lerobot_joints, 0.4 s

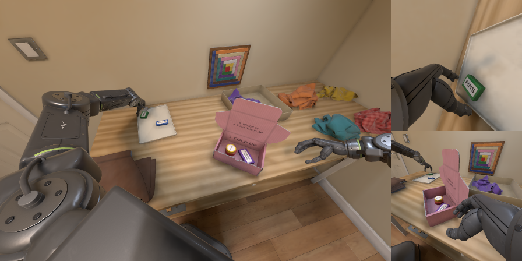R joints 76 52 -85 70 136 -67 -29, 540 -211 952, -46 44 -77, 69 72 0, 34, tips 13 16 104, 18 63 105, 3 63 105, -11 63 102, -23 65 92. L joints 84 67 -116 58 66 -32 27, 543 642 855, -11 32 -94, -95 -31 0, 69, tips 13 1 105, 20 -79 107, 6 -82 105, -8 -34 56, -18 -33 50. Torso joints 720. Base. Head 27 48. Camera 124 37 1389, 60 30 -74, 45 -89 0
{"right_j1.pos": 75.7, "right_j2.pos": 51.5, "right_j3.pos": -85.1, "right_j4.pos": 70.3, "right_j5.pos": 136.4, "right_j6.pos": -66.8, "right_j7.pos": -29.4, "right_grip.pos": 42, "right_thumb_x.pos": 12.6, "right_thumb_y.pos": 16.5, "right_thumb_z.pos": 104.3, "right_index_x.pos": 17.6, "right_index_y.pos": 62.8, "right_index_z.pos": 105.4, "right_middle_x.pos": 3.2, "right_middle_y.pos": 62.8, "right_middle_z.pos": 105.2, "right_ring_x.pos": -10.6, "right_ring_y.pos": 63.2, "right_ring_z.pos": 101.8, "right_little_x.pos": -22.8, "right_little_y.pos": 64.8, "right_little_z.pos": 92.0, "left_j1.pos": 84.4, "left_j2.pos": 66.9, "left_j3.pos": -115.8, "left_j4.pos": 58.0, "left_j5.pos": 66.5, "left_j6.pos": -31.5, "left_j7.pos": 27.2, "left_grip.pos": 86, "left_thumb_x.pos": 12.6, "left_thumb_y.pos": 1.0, "left_thumb_z.pos": 104.7, "left_index_x.pos": 19.8, "left_index_y.pos": -79.1, "left_index_z.pos": 107.2, "left_middle_x.pos": 5.6, "left_middle_y.pos": -82.0, "left_middle_z.pos": 105.4, "left_ring_x.pos": -8.5, "left_ring_y.pos": -34.1, "left_ring_z.pos": 55.5, "left_little_x.pos": -17.6, "left_little_y.pos": -33.1, "left_little_z.pos": 49.7, "t1.pos": 720.1, "forward.pos": 0.0, "left.pos": 0.0, "turn_left.pos": 0.0, "pan.pos": 26.9, "tilt.pos": 48.0}

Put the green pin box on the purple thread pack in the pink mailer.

{"right_j1.pos": 75.8, "right_j2.pos": 51.7, "right_j3.pos": -85.1, "right_j4.pos": 70.6, "right_j5.pos": 136.4, "right_j6.pos": -66.7, "right_j7.pos": -29.2, "right_grip.pos": 42, "right_thumb_x.pos": 12.7, "right_thumb_y.pos": 16.4, "right_thumb_z.pos": 104.3, "right_index_x.pos": 17.7, "right_index_y.pos": 62.6, "right_index_z.pos": 105.3, "right_middle_x.pos": 3.2, "right_middle_y.pos": 62.0, "right_middle_z.pos": 105.2, "right_ring_x.pos": -10.6, "right_ring_y.pos": 62.4, "right_ring_z.pos": 101.8, "right_little_x.pos": -23.6, "right_little_y.pos": 64.5, "right_little_z.pos": 92.0, "left_j1.pos": 79.8, "left_j2.pos": 60.1, "left_j3.pos": -119.0, "left_j4.pos": 48.7, "left_j5.pos": 72.3, "left_j6.pos": -26.0, "left_j7.pos": 26.8, "left_grip.pos": 77, "left_thumb_x.pos": 12.6, "left_thumb_y.pos": -5.1, "left_thumb_z.pos": 104.7, "left_index_x.pos": 19.4, "left_index_y.pos": -87.2, "left_index_z.pos": 105.1, "left_middle_x.pos": 5.6, "left_middle_y.pos": -73.9, "left_middle_z.pos": 105.4, "left_ring_x.pos": -8.5, "left_ring_y.pos": -34.1, "left_ring_z.pos": 54.9, "left_little_x.pos": -17.4, "left_little_y.pos": -33.2, "left_little_z.pos": 49.3, "t1.pos": 719.0, "forward.pos": 0.0, "left.pos": -0.2, "turn_left.pos": 0.0, "pan.pos": 26.8, "tilt.pos": 48.0}
